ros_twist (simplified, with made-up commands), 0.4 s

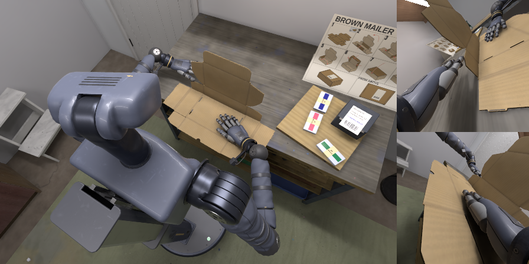R 387 -88 751, 17 37 -92, 46 79 40, 29, tips 55 104 74, 29 143 97, 2 153 102, -19 144 98, -39 122 86. L 573 223 807, 9 -39 -92, -23 89 -40, 30, tips 61 -103 71, 27 -143 97, 5 -153 102, -18 -145 98, -40 -122 85. Base. Camera -6 -258 1722, 32 29 -90, 49 -87 -11

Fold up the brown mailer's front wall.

right_twist: {linear: {x: -0.025, y: 0.002, z: 0.105}, angular: {x: 0.01, y: -0.03, z: 0.07}}
right_gripper: {position: 0.024}
right_thumb: {thumb_x: 0.000, thumb_y: 0.000, thumb_z: 0.000}
right_index: {index_x: -0.005, index_y: 0.003, index_z: -0.005}
right_middle: {middle_x: 0.005, middle_y: 0.007, middle_z: -0.005}
right_ring: {ring_x: 0.003, ring_y: 0.006, ring_z: -0.006}
right_little: {little_x: -0.003, little_y: 0.001, little_z: -0.001}
left_twist: {linear: {x: -0.027, y: 0.209, z: 0.010}, angular: {x: 0.06, y: 0.02, z: 0.15}}
left_gripper: {position: 0.030}
left_thumb: {thumb_x: -0.013, thumb_y: -0.007, thumb_z: -0.003}
left_index: {index_x: 0.000, index_y: 0.000, index_z: 0.000}
left_middle: {middle_x: 0.000, middle_y: 0.000, middle_z: 0.000}
left_ring: {ring_x: 0.000, ring_y: 0.000, ring_z: 0.000}
left_little: {little_x: 0.000, little_y: 0.000, little_z: 0.000}
cmd_vel: {linear: {x: 0.000, y: 0.000}, angular: {z: 0.000}}
